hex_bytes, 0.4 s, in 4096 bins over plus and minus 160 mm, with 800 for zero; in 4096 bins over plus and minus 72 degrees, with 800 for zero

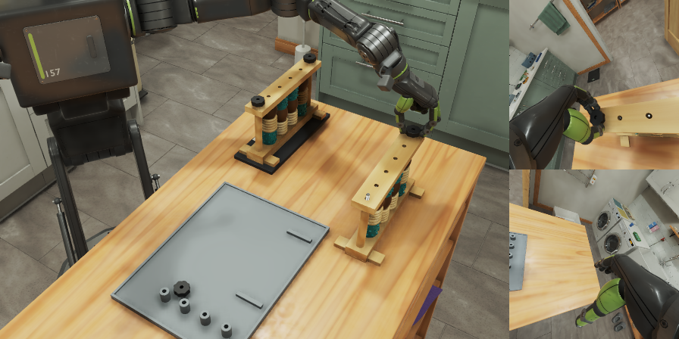R -439 596 610, 0 100 0, 34 0 -94, 96, tips 15 -12 123, 21 106 124, 4 106 125, -13 107 122, -28 104 102. L 339 757 990, 0 100 1, -99 0 15, 26, tips 16 -26 124, 24 -67 125, 6 -67 125, -10 -40 59, -21 -40 54. Base. Camera 938, -1 66 75, 100 2 0

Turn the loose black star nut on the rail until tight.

7FF8048028008008000008008008008008008008008008008008008008008008008058048058037FABF7E327EE7F88048008008008008008007F57EB7E17F97F07E5800800800
